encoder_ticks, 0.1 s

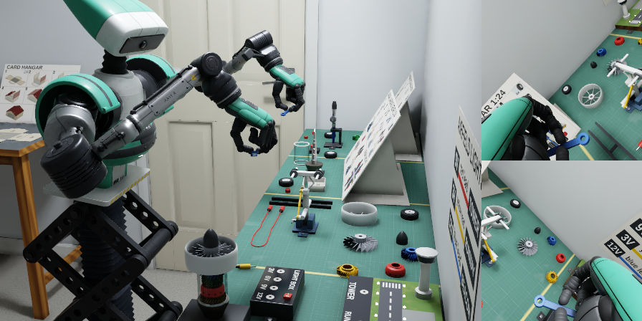R joints 78 64 -44 119 75 -89 36, 481 -219 262, -3 3 -100, 97 23 -3, 0, tips 17 36 107, 19 55 108, 6 46 62, -10 43 56, -22 42 51. L joints 86 68 -54 121 78 -83 36, 479 213 265, 0 -2 -100, -96 26 -1, 0, tips 18 -36 106, 20 -55 109, 6 -45 62, -10 -43 56, -22 -42 51. Torso joints 233. Base. Camera 761 -1389 617, -25 92 -29, 97 25 -2
2930,2776,1549,3404,2905,1038,2453,0,17,36,107,19,55,108,6,46,62,-10,43,56,-22,42,51,3027,2816,1438,3423,2935,1101,2453,0,18,-36,106,20,-55,109,6,-45,62,-10,-43,56,-22,-42,51,233,0,0,2048

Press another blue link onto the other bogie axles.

2950,2714,1535,3339,2918,991,2525,0,18,41,104,20,50,106,6,46,62,-10,43,56,-22,42,51,3008,2818,1436,3418,2931,1136,2458,0,18,-40,104,20,-51,107,6,-44,63,-10,-42,56,-22,-42,51,233,0,0,2048
